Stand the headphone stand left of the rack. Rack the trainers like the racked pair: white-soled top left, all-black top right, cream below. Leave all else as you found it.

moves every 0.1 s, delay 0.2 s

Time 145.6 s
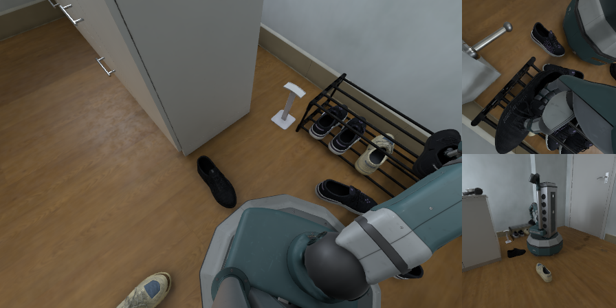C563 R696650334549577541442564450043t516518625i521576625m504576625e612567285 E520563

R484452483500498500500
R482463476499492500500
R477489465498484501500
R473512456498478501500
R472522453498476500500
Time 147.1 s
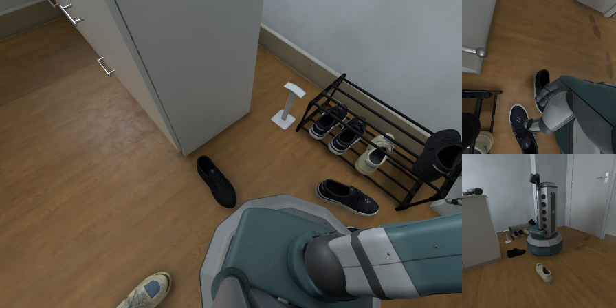C563 R661658275490580559517560422043t516518625i521576625m504576625e594539254 E520563

R498528463500473501500
R502525467500476500500
R504522471500479500500
R505518475500482500500
R505515480500485500500
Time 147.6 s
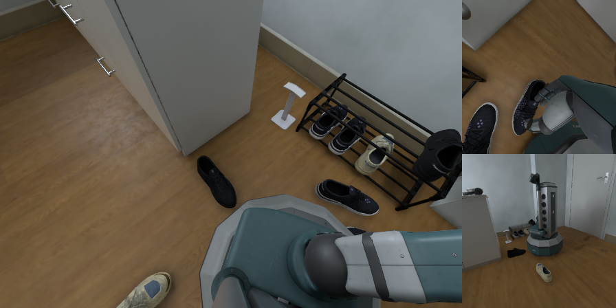C563 R658671257465580548548560436043t516518625i521576625m504576625e602545247 E520563

R505512484500488500500
R503508489500492500500
hold
R500500499500499500500
hold
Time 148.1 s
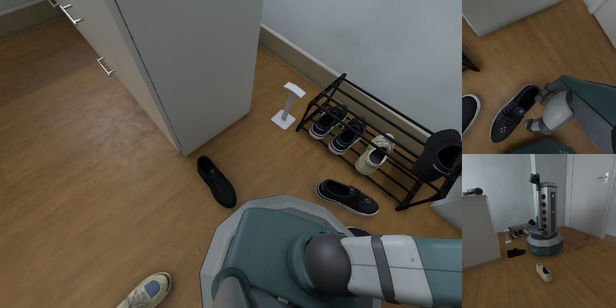C563 R660679246453580538562560450043t516518625i521576625m504576625e609551242 E520563

hold
R497515502
R494531504
R490542507500501500500
R489542509
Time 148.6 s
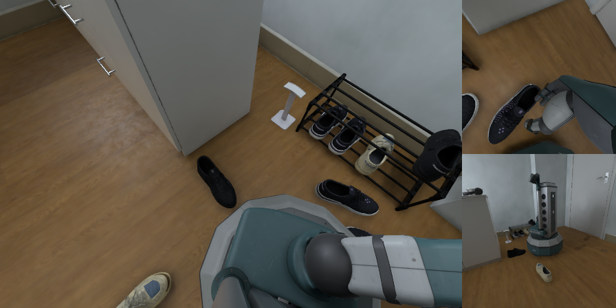C563 R659683247453580538562560450043t516518625i521576625m504576625e610552242 E520563

R486539511
R485533512
R485527512
R486522511
R489517509
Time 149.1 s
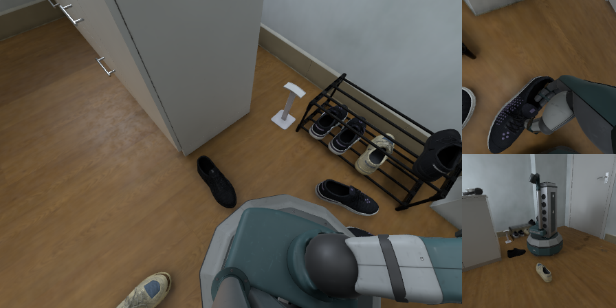C563 R652704252453580538562560450043t516518625i521576625m504576625e620564245 E520563

R492513506
R496507503
R498503501
hold
hold
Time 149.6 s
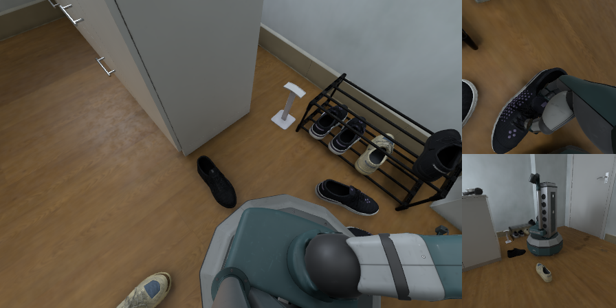C563 R648709255453580538562560450043t516518625i521576625m504576625e622567247 E520563

Rt500505500i500495500m500495500
hold
Ri500495500m500495500
Rt499504500i500495500m500495500
Rt499504500i500495500m500495500
Rt500505500i500495500m500495500
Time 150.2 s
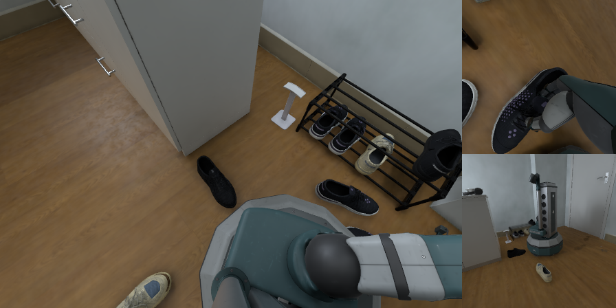C563 R648710255453580538562560450033t516522625i521571625m504571625e622567247 E520563

Rt500505500i500495500m500499500
Rt500505500i500495500m500501500
Rt500505500i500495500
Rt500505500i500500499
Rt500501500i500498500m500499500
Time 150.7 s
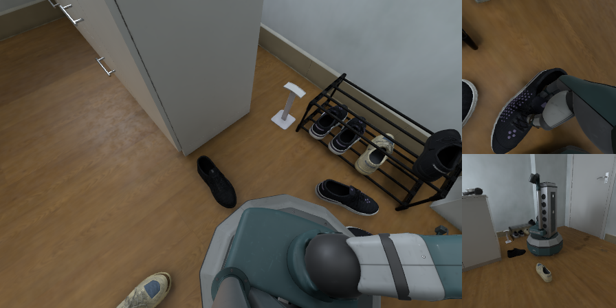C563 R648710255453580538562560450022t515529625i521564626m504568626e622567247 E520563

Rt500506498i500494498m500497499
Rt501510497i499490498m500495499
Rt501509497i499492498m500496499
R500497500t500510497i499492498
R500489500
R500478500i500491497m500496498
R500466500t501510497
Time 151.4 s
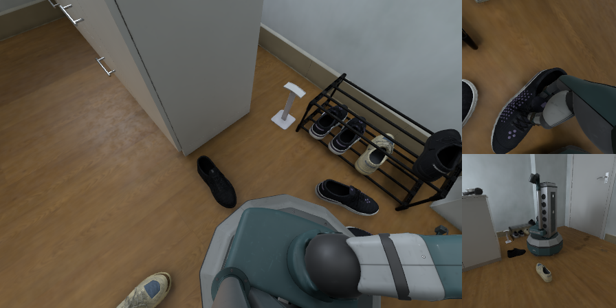C563 R648709255453580538562560450017t515532624i521562626m504567625e622567247 E520563

R500457499t502511497m500495498
R500453499t502513496i500491497
R500454500t502514496i500490497m500495499
R501457501
R501461500
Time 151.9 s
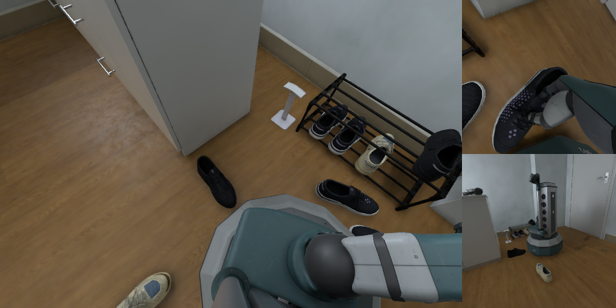C563 R648690255454580538562560450016t515532624i521561625m504566625e609551247 E520563

R501467500t502514495
R500473500
R500484500
hold
hold
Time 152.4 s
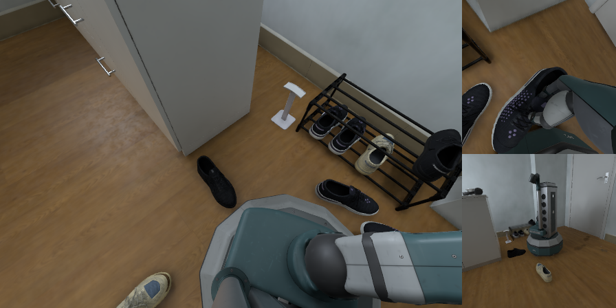C563 R648672255454580538562560450016t515533624i521562625m504566625e599542247 E520563

R501485508500491500500
R501470517500481500500
R502457524500474499500
R503452528500469500500
R503448531500466500500
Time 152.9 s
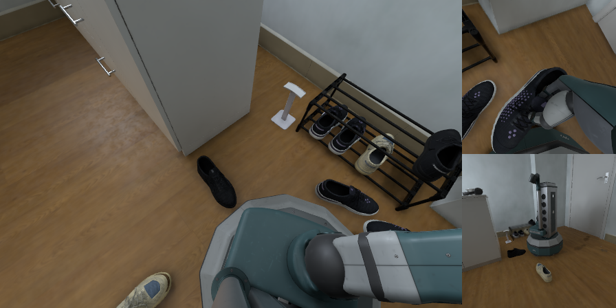C563 R648666258449580532568560458015t515533624i521562625m504566625e596540248 E520563

R503448532500466500500
R502449532500466500500
R501453532500465500500
R500460533500465500500
R500465534500465500500
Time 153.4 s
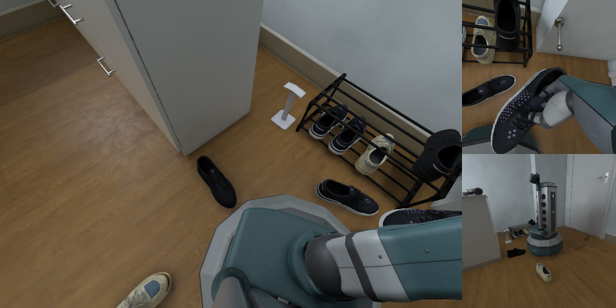C563 R649641272441581498580559502015t515533624i521562625m504566625e584534254 E520563

R499468533500465500500
R499470533500465500500
R498472533500465500500
R498474533500466500500
R497476532500466500500
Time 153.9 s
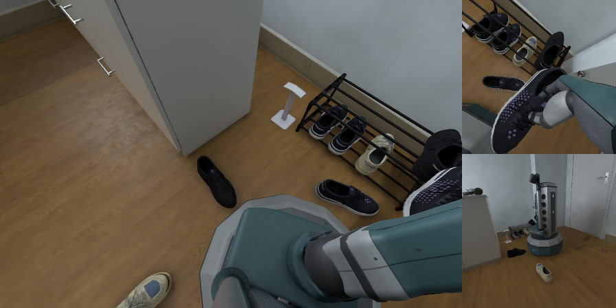C563 R649622288454581463564559550015t515533624i521562625m504566625e580533259 E520563

R496479532500466500500
R496482532500465500500
R496483533500465500500t501513496i499489496m500494498
R496485533500465500500
R495486532500466499500
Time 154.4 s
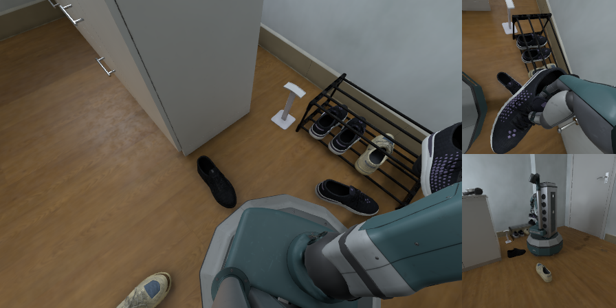C563 R649610306489581442517559579015t515533624i521562625m504566625e580535266 E520563

R495490532500466499500
R494492532500465499500
R494496532499465500500
R494497532500465500500
R495500532500466499500
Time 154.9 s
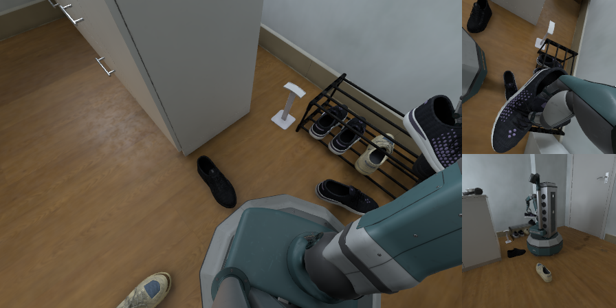C563 R647604323526580446468560574015t515533624i521561625m504565625e580537274 E520563

R494501532500466499500
R494505532500465499500
R494509533500465499500
R494512533500465499500
R494514533500465499500
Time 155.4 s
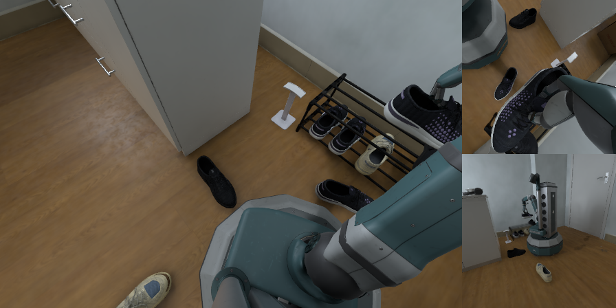C563 R646605339552580468434560545015t515533624i521561625m504565625e580539280 E520563

R494517533500465499500
R494522533500465499500
R493530534500465499500
R493537534500465499500
R494542534500465499500
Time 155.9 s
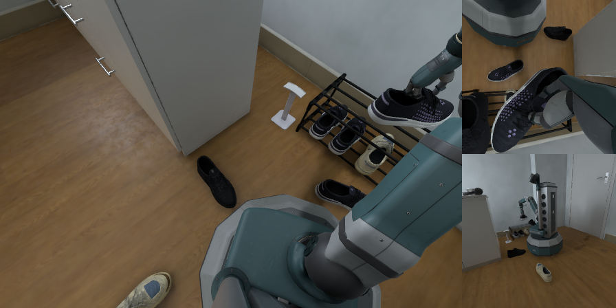C563 R643615360561579509422562493015t515533624i521561625m504565625e581546291 E520563

R495542534500467499500
R501540532500473499500
R507536530500480499500
R513530525500489500500
R517525521500495500500
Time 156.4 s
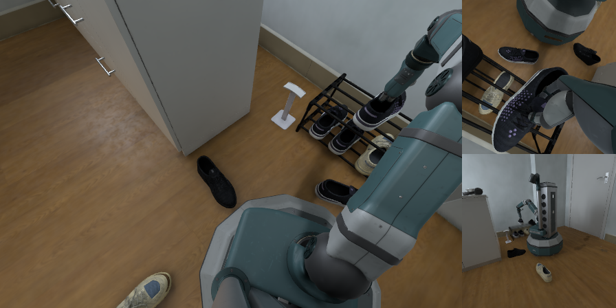C563 R641635377550578538437563455015t515533624i521561625m504565625e584555300 E520563

R516523515
R512521510
R507517505
R503514502
R500508501
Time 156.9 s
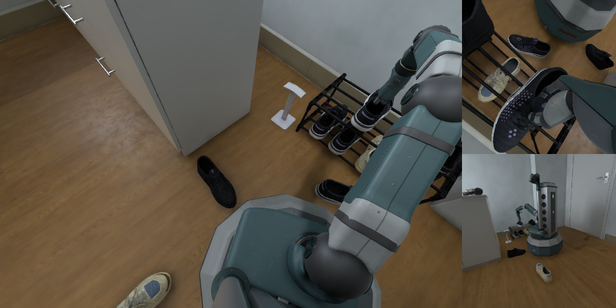C563 R648649387546578542442562448015t515533624i521561625m504565625e591571310 E520563

hold
hold
R500498499
R500499499t501510497i500493498m500496498
Rt500503499i500497499m500499499
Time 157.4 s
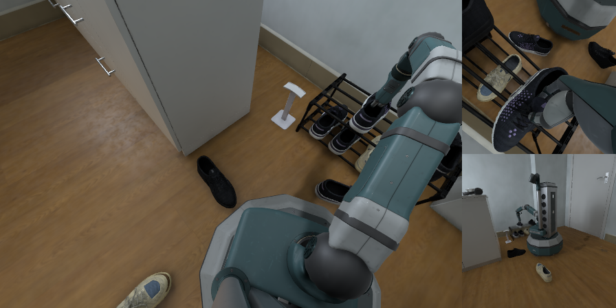C563 R648653388546578543442563448015t515533624i521561625m504565625e591574311 E520563

Rt500499500i500501500m500501500
R500499500t500497500i500503500m500503500
Rt500495500i500505500m500505500
Rt500486500i500514499m500513499
Ri500514499m500513499
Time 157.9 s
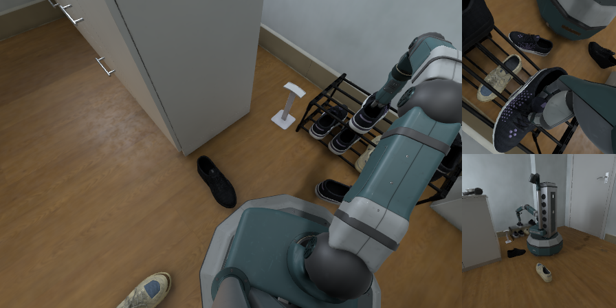C563 R648653388546578543442563448020t515531624i521565626m504569625e591574311 E520563

Ri500510500m500507500
Ri500502500m500498500
Ri500498501m500496501
R499499499
R495491496
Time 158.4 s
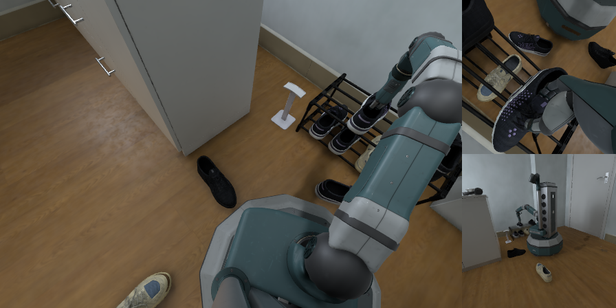C563 R648653388546578543442563448045t515518624i521578625m504578625e591574311 E520563

R490481491m500499500
R485469486500499500500
R482460483
R483452482500501500500
R485453479500506500500
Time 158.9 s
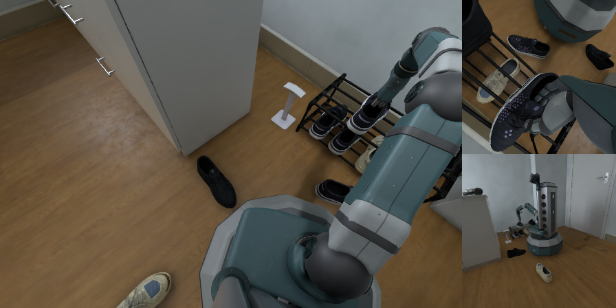C563 R644644383546578543442563448044t515517624i521576626m504576625e586561305 E520563

R483475468499514501500
R479503457499522502500
R477523453499525502500
R478530453499525501500
R479535455499524501500
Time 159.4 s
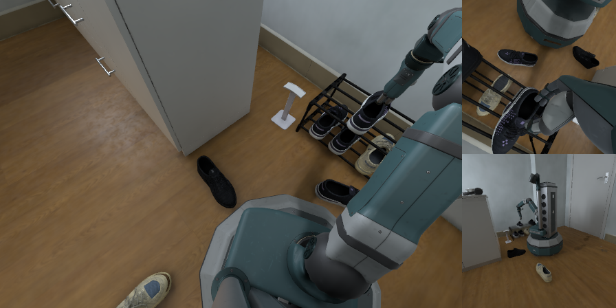C563 R634632367554578532432562462043t515517624i521576626m504576625e578545291 E520563

R480538457499523501500
R481540460499521501500
R482542462499521501500
R484541465499519501500
R486540469499517501500
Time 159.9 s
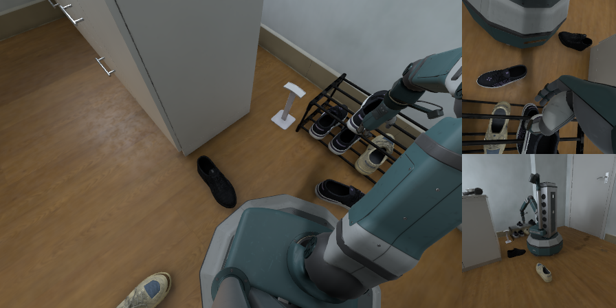C563 R625649346561579510422561490043t515517624i521576626m504576625e575540286 E520563

R488536474499515501500
R489533477499513501500
R491529481499511500500
R493525485500509500500
R495520488500507500500
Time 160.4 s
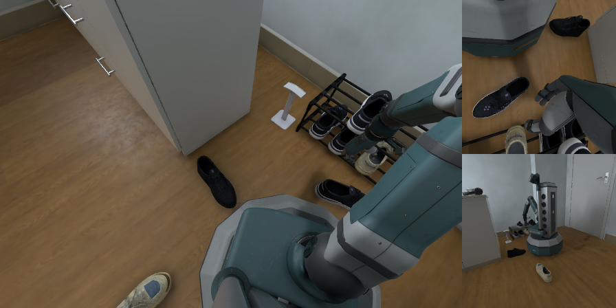C563 R618669329560580491421560513043t515517624i521576626m504576625e578542287 E520563

R496515490500506500500
R497508494
R499503498
hold
hold
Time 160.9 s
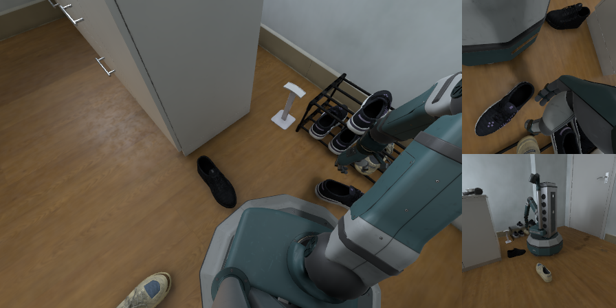C563 R615679323558580483423560523043t515517624i521576626m504576625e580545290 E520563

R502512494500502500500
R504524488500504500500
R506532484500504500500
R508533483500504500500
R511534484500504500500
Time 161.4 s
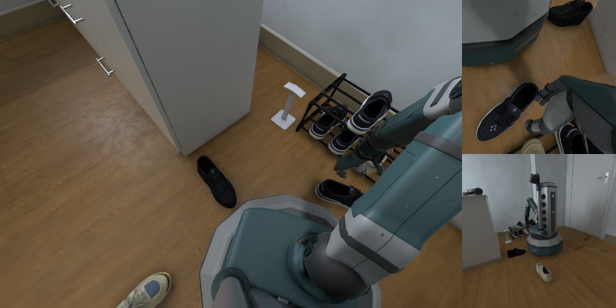C563 R617687319557580481424560526043t515517624i521576626m504576625e585549293 E520563

R513532487500503500500
R515528490
R516525492
R515521494
R513517495
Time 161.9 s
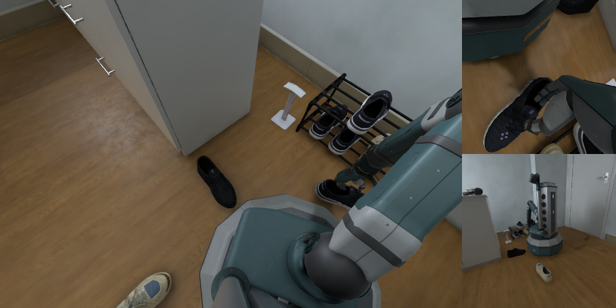C563 R623702313556580478426560529043t515517624i521576626m504576625e594559296 E520563

R510513496
R508511497
R505506499
hold
hold
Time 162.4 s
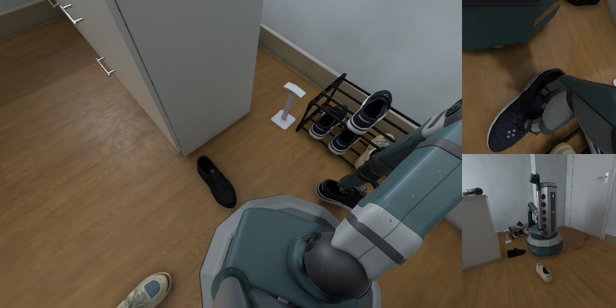C563 R629710311556580478426560529043t515517624i521576626m504576625e602567297 E520563

Rt500504501i500494500m500495500
hold
Rt500504500i500493500m500495500
Rt500505500i500493500m500495500
Rt500505500i500493500m500495500
Rt500505500i500493500m500495500
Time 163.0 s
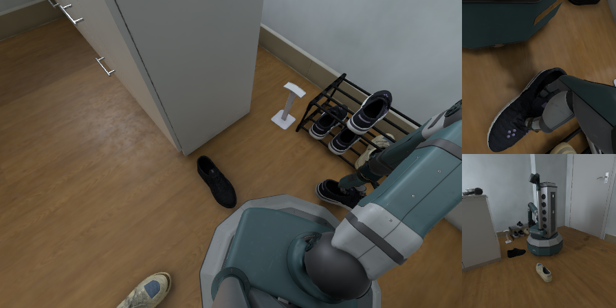C563 R629710311556580478426560529033t515521625i521569626m504571625e602567297 E520563

Rt500505500i500498500m500495500
Rt500505500i500499499m500495500
Rt500505500m500495500
Rt500505500m500500499
Rt500504499i500496499m500498499
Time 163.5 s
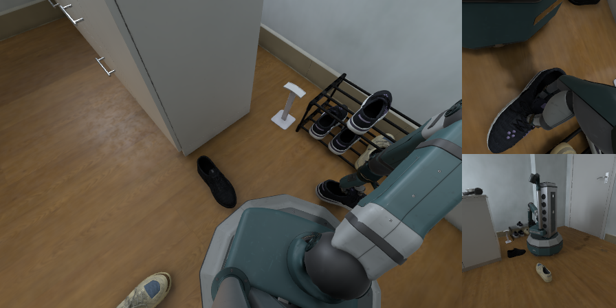C563 R629710311556580479426560529019t515529625i521564625m504564626e602567297 E520563

Rt501509497i500492498m500496498
Rt501514495i500488497m500493498
Rt501510497i500492498m500494498
R500497500m500495498
R500489500t500509497
R500478500
R500466500
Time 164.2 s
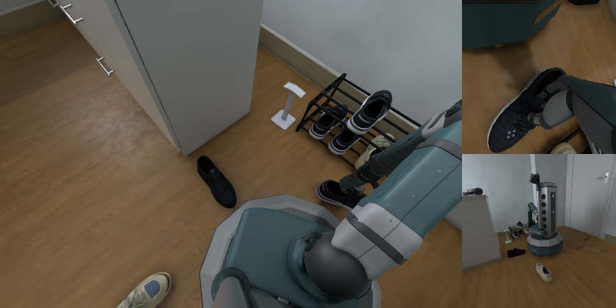C563 R629709311556580478426560529016t516531624i521562625m504563625e601566296 E520563

R500457500t501510497
R500453500t501512497i499492498m500495498
R500453500t501513496i499491497m500494498
R500457500t501514496i500490497
R500462500t501514496m500493498
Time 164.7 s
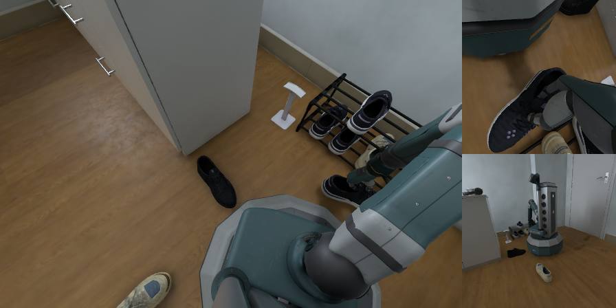C563 R629689310556580479426560529016t515531624i521562625m504563625e592550288 E520563

R500468500
R500473501
R500484501
R500494500
R500499500
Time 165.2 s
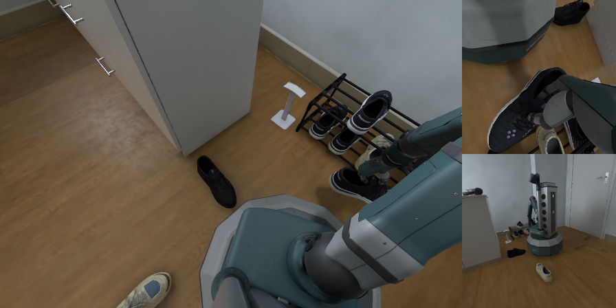C563 R629673311556580479426560529015t515531624i521561625m504562626e585542281 E520563

hold
hold
B496500493
B490500479
R500499499 B482501463
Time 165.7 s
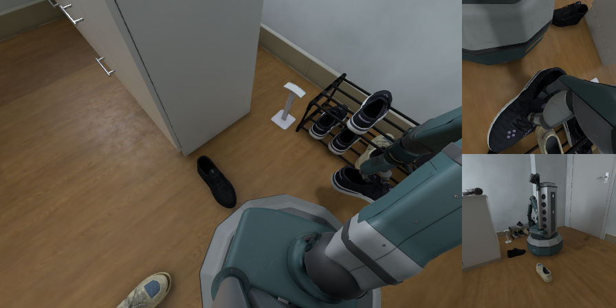C563 R629672311556580479426560529015t515531624i521561625m504562626e584542280 E520563

R501499499 B476501449
R501499499 B471502439
B467502431
B464502426
B463503424
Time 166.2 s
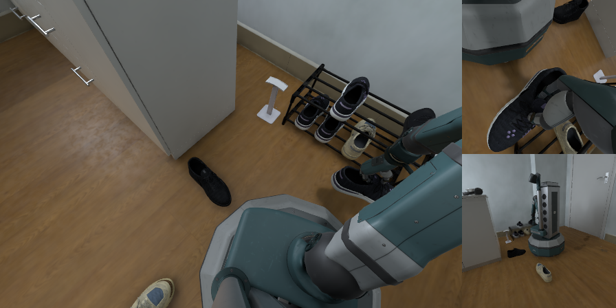C563 R629672310556580478426560529015t515531624i521561625m504562626e584542280 E520563

B464503424
B466502430
B470502440
B475501448
B481501460
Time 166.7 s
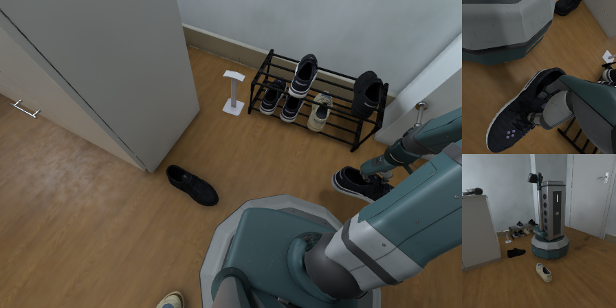C563 R629672310556580478426560529015t515531624i521561625m504562626e585542280 E520563

B488501476
B496500490
R499499501 B507500498
B521500500
B536500499
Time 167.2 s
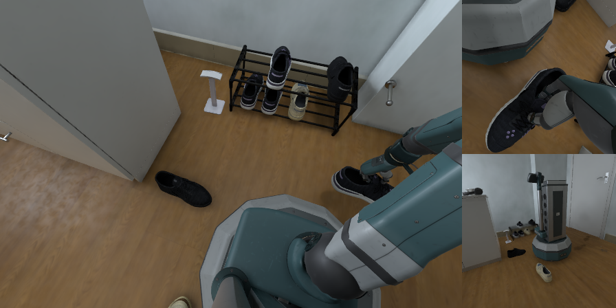C563 R629672310556580479426560529015t515531624i521561625m504562626e585542280 E520563

B548500498
B556500497
B562500497
B565500497
B563500498
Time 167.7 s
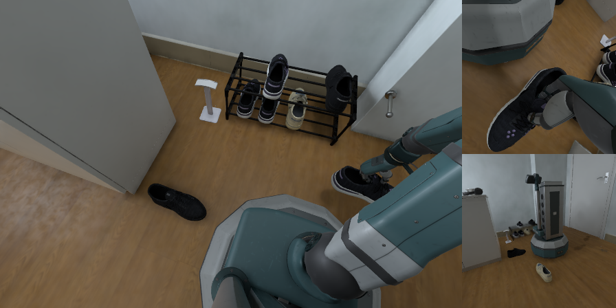C563 R629672311556580479426560529015t515532624i521561625m504562626e586542284 E520563

B558500498
B550500499
B540500499
B527500499
hold
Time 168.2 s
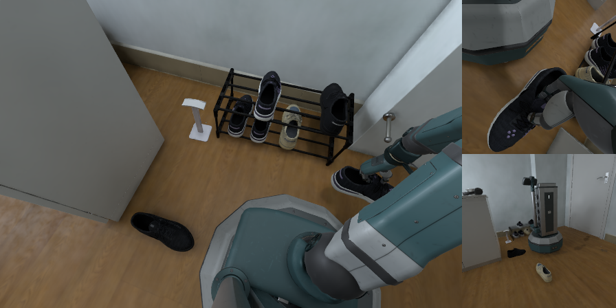C563 R629672310556580478426560529015t515531624i521561625m504562626e584542280 E520563

hold
hold
hold
hold
R491486503500497500500 B500500500
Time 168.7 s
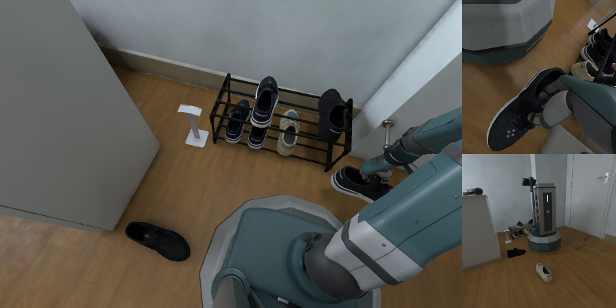C563 R629672310556580478426560529015t515531624i521561625m504562626e584542280 E520563

R482471506500494500500
R474458508500492500500
R470454508500491500500
R467450510500490500500
R467449510500489500500
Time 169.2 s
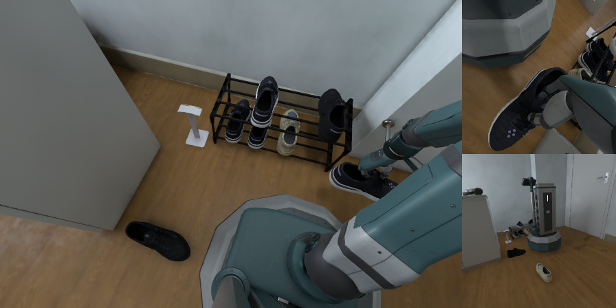C563 R621660313558580484423560522015t515532624i521561625m504562626e572534273 E520563

R466449510500488500500t502514496i499491497m500493497
R464451511500487500500
R461453512500485500500
R459456513500484500500
R457458513499484500500
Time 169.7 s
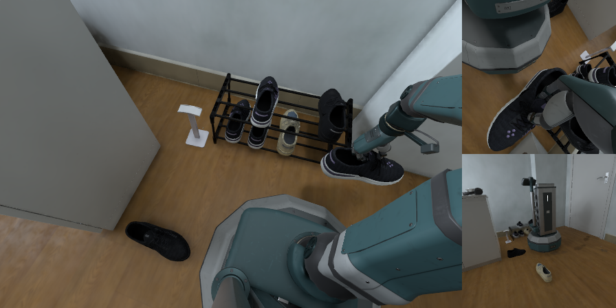C563 R603634319561579497421561506014t516532624i521561625m504562625e555527256 E520563

R455460514499483500500
R452463514500481500500
R450467514500480500500
R448472514500479500500
R447476515500479500500
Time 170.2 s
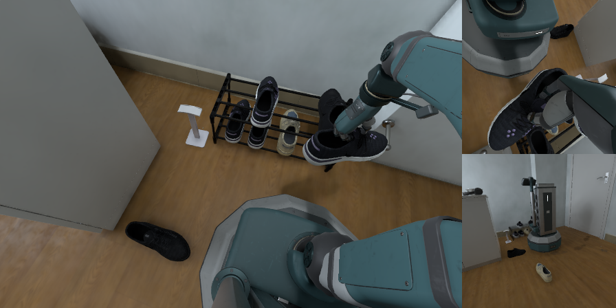C563 R582615326559579514422561484014t516532624i521561625m504562625e550527246 E520563

R445483515500478500500
R442489515500478500500
R441496514501478500500
R441502513501479500500t500514496
R442510512500480500500
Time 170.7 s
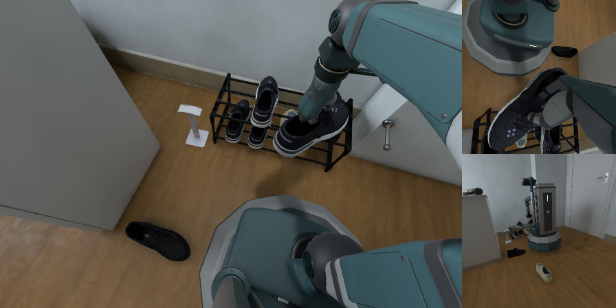C563 R554605334550579535434561456014t516532624i521561625m504562625e550527245 E520563

R442516511500481500500
R444521510501482500500
R445525510501483500500
R448531509501485500500
R451536507501486500500
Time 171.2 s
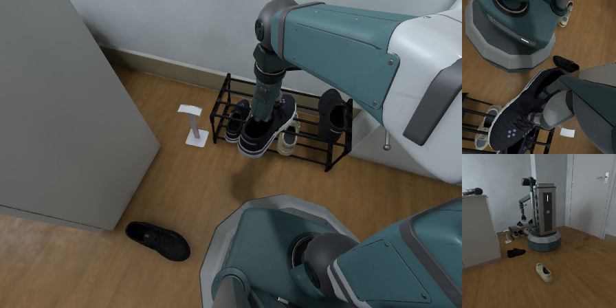C563 R524610340535579550453561436014t515532624i520561625m504562625e547527255 E520563

R453540506501487500500
R455541508501488500500
R462540517501491500500
R472536528501493500500
R489527543
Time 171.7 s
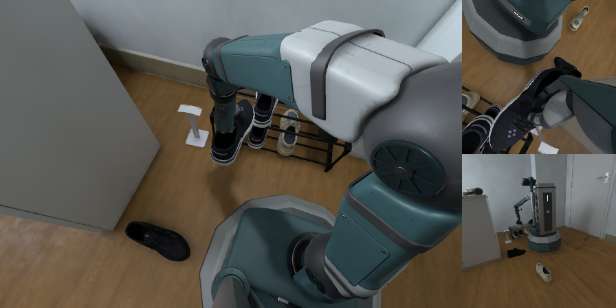C563 R499629345522579557469561427014t515532624i520561625m504562625e535531269 E520563

R505516554
R515510559500501500500
R517509560
R517509559
R517508558
